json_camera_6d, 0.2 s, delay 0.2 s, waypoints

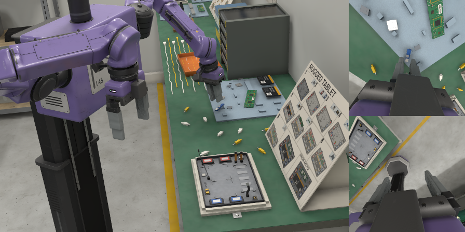R -102 19 1166, 8 88 46, -49 44 -75, 94. L 159 -71 1877, 24 84 49, 70 20 -69, 19. Base. Camera 882, -8 -88 -46
{"right": {"position": [-0.102, 0.019, 1.166], "rotation": [0.867, 0.165, -0.470, -0.491, 0.442, -0.751], "gripper": 0.094}, "left": {"position": [0.159, -0.071, 1.877], "rotation": [0.677, -0.501, 0.540, 0.697, 0.201, -0.688], "gripper": 0.019}, "base": [0.000, 0.000, 0.000]}

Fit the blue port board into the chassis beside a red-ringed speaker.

{"right": {"position": [-0.102, 0.019, 1.166], "rotation": [0.867, 0.165, -0.470, -0.491, 0.442, -0.750], "gripper": 0.094}, "left": {"position": [0.169, -0.045, 1.891], "rotation": [0.645, -0.611, 0.460, 0.664, 0.148, -0.733], "gripper": 0.019}, "base": [0.000, 0.000, 0.000]}
